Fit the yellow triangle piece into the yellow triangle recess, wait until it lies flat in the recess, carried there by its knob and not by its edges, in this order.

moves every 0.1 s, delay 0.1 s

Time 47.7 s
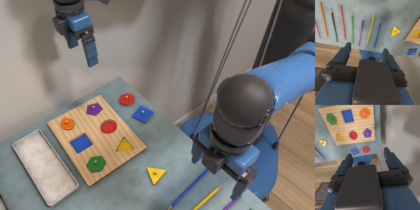C549 R448615397500600500434500576094e510579442 L529627313500600500435500576094e589584363

hold
R500502500 L500502500
R500507500e500507500 L500506500e500507500
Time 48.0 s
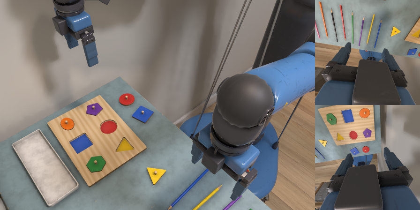C549 R448616397500600500434500576094e510579442 L529627313500600500435500576094e589584364

R501513500e500515500 L500513500e500515500
R501519500e500520500 L500519500e500520500
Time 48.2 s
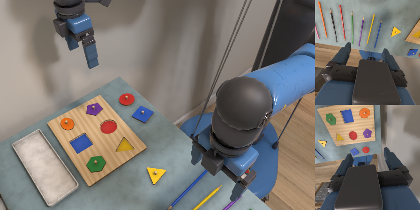C549 R448618397500600500434500575094e510580442 L529629313500600500435500576094e589585364

R500524500e501521501 L500524500e501521500
R500526500e501521501 L500525500e501521501
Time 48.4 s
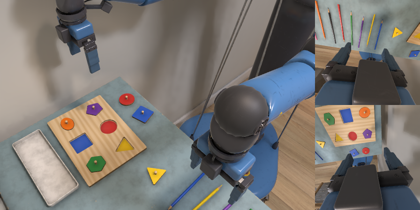C549 R448624397500600500434500575094e510587443 L529636313500600500435500576094e589592364

R500522501e500521500 L500522500e500521500
R500521501e500521500 L500521500e500521500
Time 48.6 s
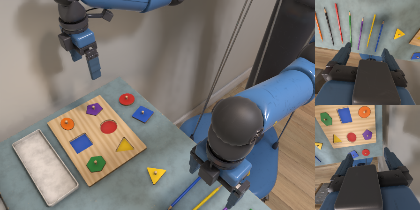C549 R448628397500600500434500575094e510590443 L529640313500600500435500576094e589594364

R500520500e500521500 L500521501e500521500
R500520500e500521500 L501520501e500521500
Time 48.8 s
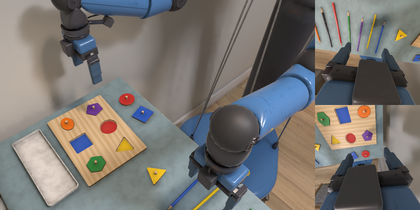C549 R448633398500600500434500575094e510594443 L529644313500600500435500576094e589599364

R500519500e500520500 L501519500e500521500
R500520500e500520500 L500520500e500520500
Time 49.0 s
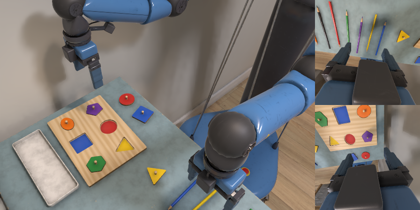C549 R448637398500600500434500575094e510599443 L529649313500600500435500576094e589604364

R500519500e500520500 L500519500e500520500
R500519500e500520500 L500519500e500520500
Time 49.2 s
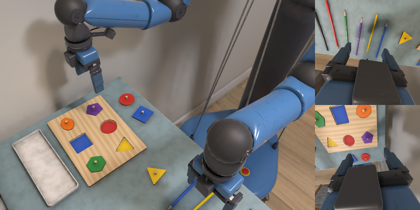C549 R448642397500600500434500575094e510603443 L529653313500600500435500576094e589608364

R500519500e500520500 L500519500e500520500
R501518500e500520500 L500518500e500520500
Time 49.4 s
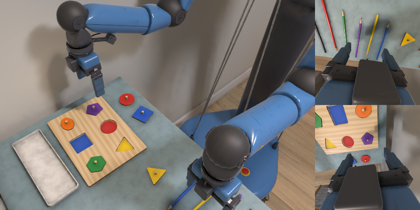C549 R448646397500600500434500575094e510608443 L529658313500600500435500576094e589612364

R501514500e499519499 L500514500e499520499
R500507500e499512499 L500507500e499512499
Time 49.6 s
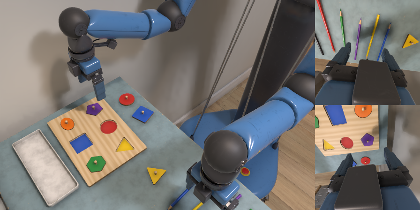C549 R448651397500600500434500575094e510614443 L529662313500600500435500576094e589619364

hold
hold
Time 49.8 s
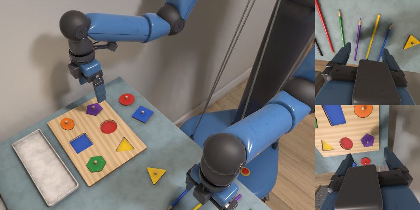C549 R448651397500600500434500575094e510615442 L529663313500600500435500576094e589620363

hold
hold
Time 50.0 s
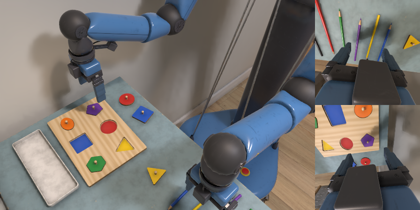C549 R448651397500600500434500575094e510615442 L529663313500600500435500576094e589620363

L499500501500499500460
L491498507500492500460
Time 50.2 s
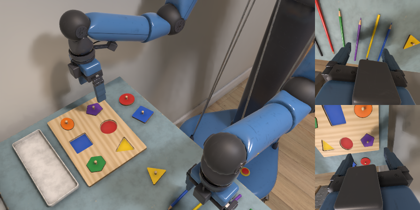C549 R448651397500600500434500575094e510615442 L529663313500600500434500575094e589620363

L482496514500485500460
L474494521500482500500
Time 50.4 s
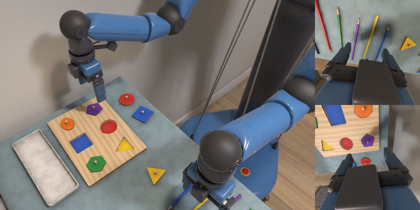C549 R448651397500600500434500575094e510615442 L526662315500600500428500570089e588620364

L468493526500482500460
L465492528500482500465
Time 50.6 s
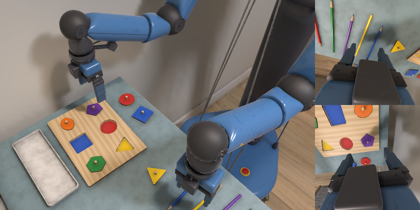C549 R448651397500600500434500575094e510615442 L520661320500600500419500559060e585619364

L464493528500482501500
L465495527500482501500
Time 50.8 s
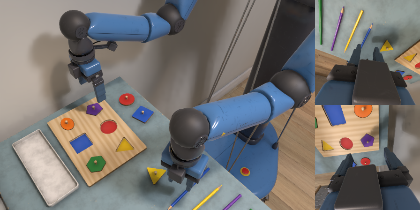C549 R448651397500600500434500575094e510615442 L512659327500600500412501547033e581617366

L468497525500482500500
L475500520500482500500
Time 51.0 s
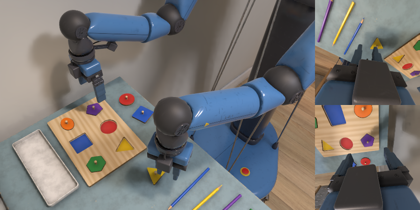C549 R448651397500600500434500575094e510615442 L503658334501600500405501532032e574613368

L483503514500483501500
L492505507501489501500
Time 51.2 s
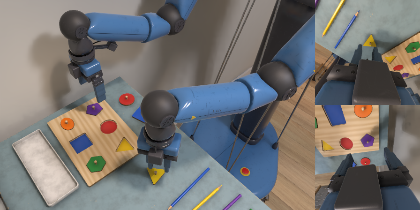C549 R448651397500600500434500575094e510615442 L499659337500600499402500519032e571612369

L498504502
L500503500
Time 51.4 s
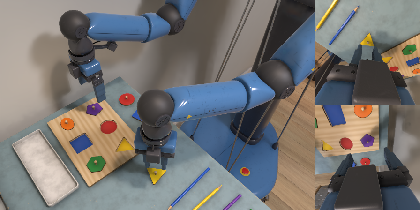C549 R448651397500600500434500575094e510615442 L498660337500600500401500515032e571612369

hold
hold
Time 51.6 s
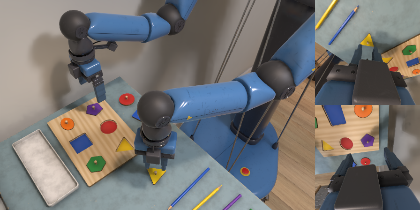C549 R448651397500600500434500575094e510615442 L498660337500600500401500515032e571612369

hold
L500509500
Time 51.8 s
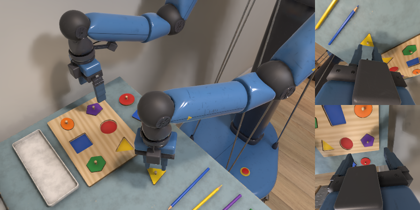C549 R448651397500600500434500575094e510615442 L498660337500600500401500515032e571612369

L500518500
L500522500
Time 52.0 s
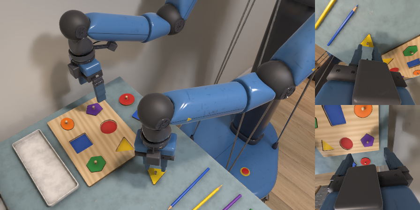C549 R448651397500600500434500575094e510615442 L498663337500600500401500515032e571612369

L500521500
L500517500
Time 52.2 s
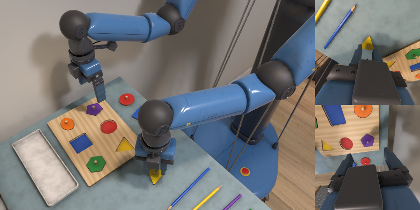C549 R448651397500600500434500575094e510615442 L498668337500600501401500515032e571612369

L500511501
L500505500
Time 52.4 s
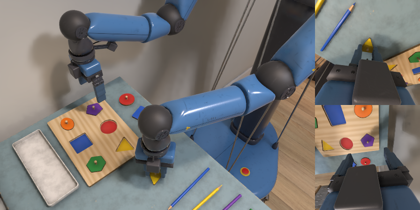C549 R448651397500600500434500575094e510615442 L498672337500600500401500515032e571612369

hold
hold
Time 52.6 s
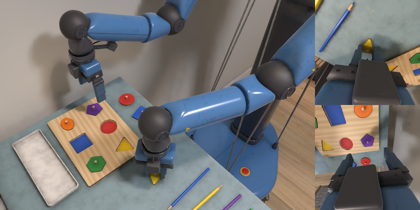C549 R448651397500600500434500575094e510615442 L498672337500600500401500515032e571612369

hold
L500500501499500500468
hold
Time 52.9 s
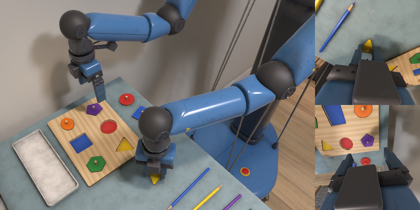C549 R448651397500600500434500575094e510615442 L498672337500600500401500515032e571612369

L500499500500500500500
hold
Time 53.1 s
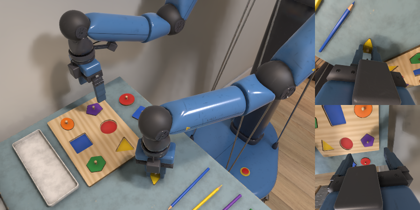C549 R448651397500600500434500575094e510615442 L498672338500600500401500515013e571612369

hold
hold
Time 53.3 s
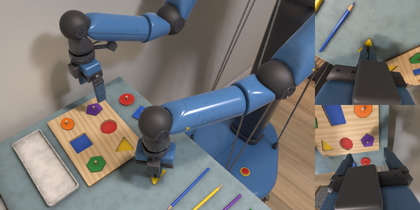C549 R448651397500600500434500575094e510615442 L498672337500600500401500515007e571612369

L500497501
L500490501
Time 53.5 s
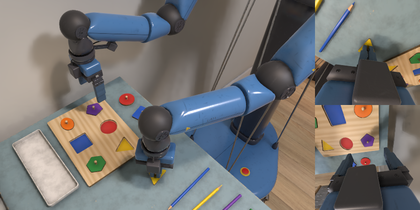C549 R448651397500600500434500575094e510615442 L498672337500600500401500515007e571612369

L497483503500502500500
L493478507500507500500
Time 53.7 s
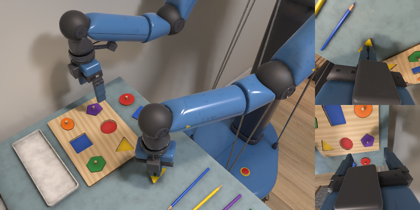C549 R448651397500600500434500575094e510615442 L498669338500600500401500516007e571612369

L488477512500512500500
L482479517500516500500
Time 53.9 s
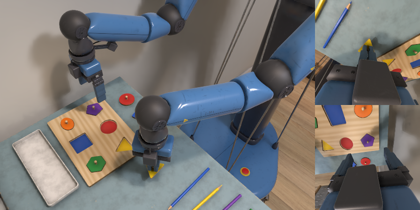C549 R448651397500600500434500575094e510615442 L496664340500600500403500523007e570612369

L477483521500518500500
L475489523500519499500
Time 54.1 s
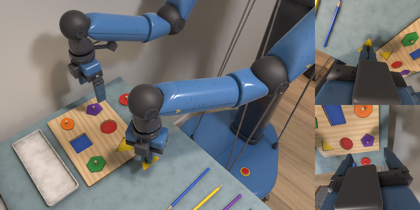C549 R448651397500600500434500575094e510615442 L490659345500600500408500538007e565608371

L474494524500519500500
L474497524500519501500
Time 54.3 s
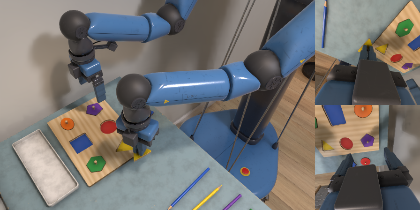C549 R448651397500600500434500575094e510615442 L484658350500600500414501551007e561605373

L475501523500519501500
L479504520500519500500
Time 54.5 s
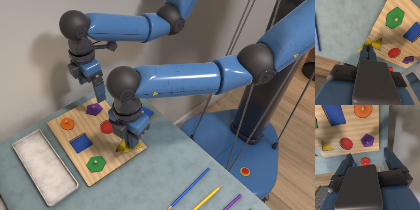C549 R448651397500600500434500575094e510615442 L480658354500600500421500561007e558603373

L485506515500517500500
L490507509501514500500
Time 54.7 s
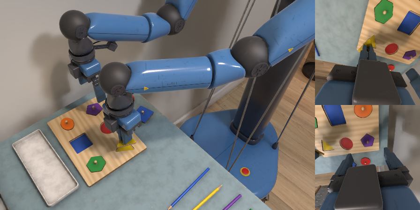C549 R448651397500600500434500575094e510615442 L476659358500600500430501571007e554599375

L495506505501509500500
hold
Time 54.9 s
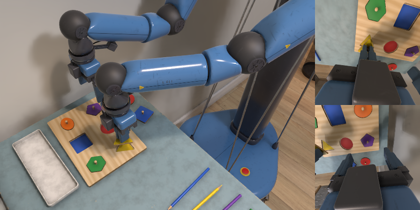C549 R448651397500600500434500575094e510615442 L474661360500600500437500578007e552597376

hold
hold
hold
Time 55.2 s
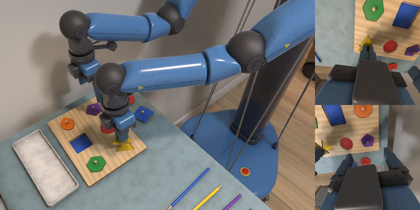C549 R448651397500600500434500575094e510615442 L473661360500600500438500579007e551596376

L500500500
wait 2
L502507500
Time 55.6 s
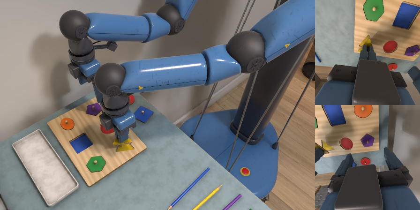C549 R448651397500600500434500575094e510615442 L473661360500600500438500579007e551596376

L503514501499499500500
L503517501
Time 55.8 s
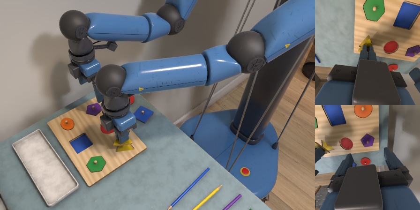C549 R448651397500600500434500575094e510615442 L474663360500600500438500578007e552596376

L501514501500499501500
L501511500
